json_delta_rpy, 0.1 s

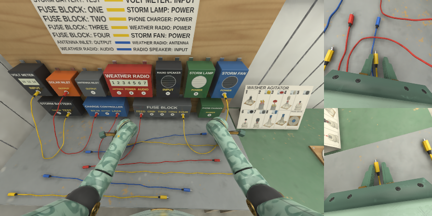R 439 -369 824, -2 -58 -81, -100 4 0, 20. L 433 277 821, -1 58 -81, 100 2 0, 26. Base. Head 0 47. Camera 115 0 1477, 68 0 -74, 0 -100 0

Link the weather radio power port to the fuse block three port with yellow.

{"right": {"position": {"x": -3.5, "y": 0.0, "z": -0.7}}, "left": {"position": {"x": 3.2, "y": 0.1, "z": -0.2}}}
